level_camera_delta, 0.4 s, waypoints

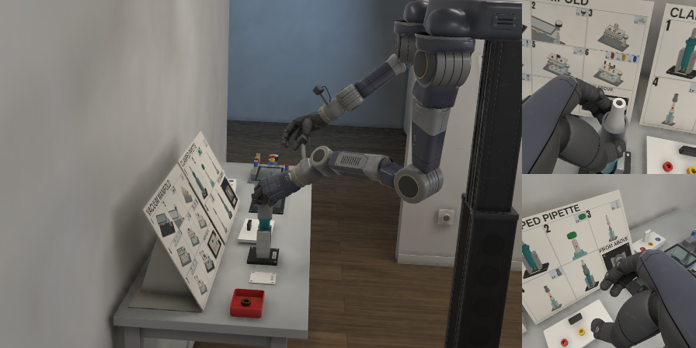R 114 531 2135, -49 81 -33, -56 0 83, 37, tips 15 21 124, 24 72 125, 6 73 125, -10 40 66, -22 39 60. L 36 643 1914, -23 76 61, 94 1 35, 24, tips 17 -27 124, 25 -65 126, 7 -66 124, -10 -43 56, -22 -41 51. Base. Camera 831, 1 28 96, 100 -3 0

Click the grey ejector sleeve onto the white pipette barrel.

R500499500t500500500i500500500m500500500r500500500l500500500 L501494501500500499485t503467487i497517494m499516494r500500500l500500500 B500500500
